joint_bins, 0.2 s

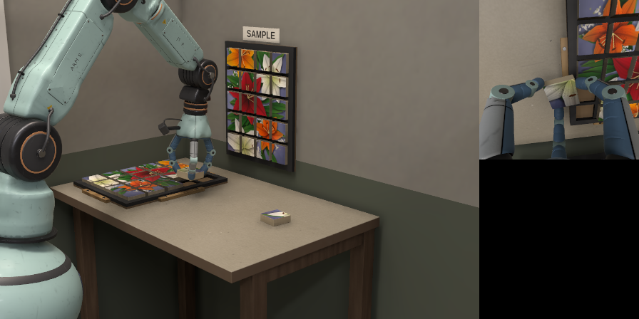R joints -10 23 100 4 50 -48, 451 104 69, -7 7 -100, 56 83 2, 56, tips 0 -35 146, 31 18 146, -32 18 146. Torso joints 208. Base. Camera -568 -1232 542, 64 72 -26, 75 -67 -1

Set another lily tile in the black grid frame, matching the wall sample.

126 133 118 133 135 191 74 128 128 128 128 128 128 128 128 128 128 128 128 128
